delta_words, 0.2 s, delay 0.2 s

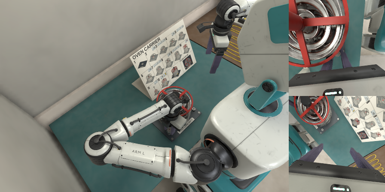R 265 633 602, 0 100 0, 5 0 100, 116. L 57 834 344, 0 100 0, 74 0 -68, 28. Base. Camera 895, -7 83 55, 100 8 0

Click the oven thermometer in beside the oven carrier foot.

R right 0 L down 7 tipaway 0 close 28 B500500500
